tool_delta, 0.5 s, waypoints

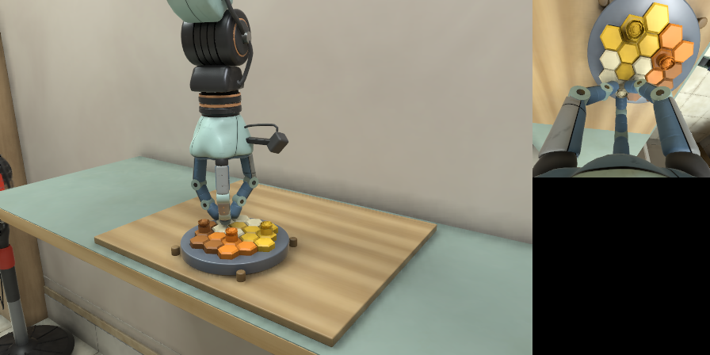R -63 249 623, 1 100 0, -84 1 -55, 11, tips 0 -13 146, 12 7 146, -13 7 146. Camera 303, 0 30 95, 100 1 0

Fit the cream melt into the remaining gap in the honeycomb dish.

R500500498500500500507t500495501i504502500m496503501
